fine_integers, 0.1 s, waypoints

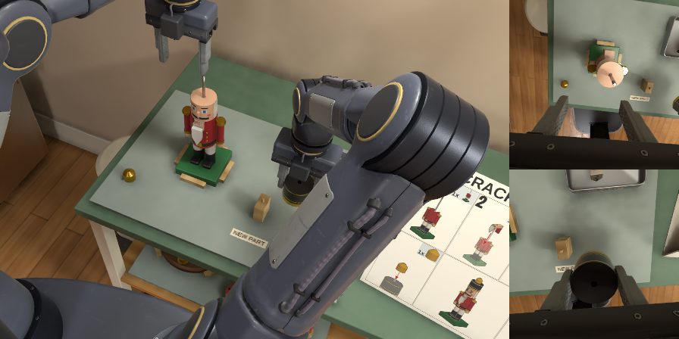R 439 -246 168, 0 0 -100, -17 -98 0, 54. L 543 5 324, -1 0 -100, -15 -99 0, 67. Base. Camera -114 -226 898, 61 7 -79, 21 -97 8
43853,-24618,16825,-31261,2741,-15,5396,54322,458,32366,-31300,2290,167,6741,0,0,0

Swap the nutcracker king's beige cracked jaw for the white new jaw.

45548,-21423,24040,-31293,2762,60,4432,50724,6810,30683,-31303,2269,36,4188,32,-84,6
